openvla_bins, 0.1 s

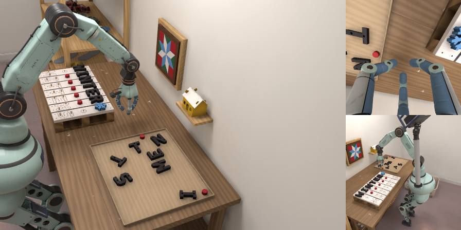R -217 -28 1648, -11 80 59, -25 -59 77, 32, tips 0 -24 147, 21 12 146, -21 12 147. Base. Camera 1077, 9 -81 -58

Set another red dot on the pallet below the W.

142 145 124 129 124 124 58 128 128 128 128 128 128 128 128 128 128 128 128
